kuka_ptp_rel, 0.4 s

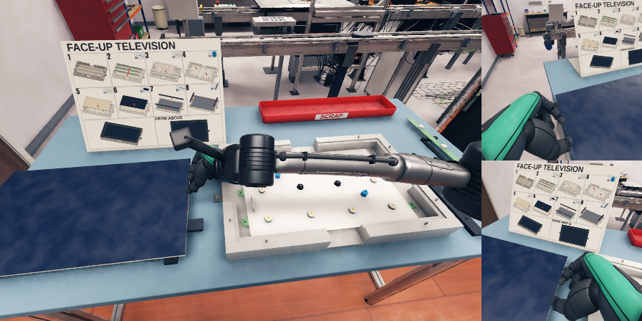R joints 74 38 -84 124 35 -63 103, 434 65 72, -3 55 -84, 100 1 -2, 11, tips 15 29 125, 16 65 125, 6 44 74, -10 40 66, -21 39 60. L joints 84 97 -93 75 143 -57 -29, 421 547 73, -1 -55 -84, -100 -2 3, 13, tips 15 -27 124, 15 -66 126, 6 -44 74, -10 -40 66, -21 -39 60. Torso joints 258. Base. Head -6 40. Camera 131 -9 445, 69 -8 -72, -10 -99 1

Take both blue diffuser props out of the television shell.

R: PTP_REL {A1 0.39, A2 0.04, A3 0.37, A4 0.30, A5 0.62, A6 -0.43, A7 -0.11}
L: PTP_REL {A1 0.21, A2 0.24, A3 0.53, A4 0.22, A5 -0.61, A6 -0.37, A7 0.63}
L: GRIP(13.1)
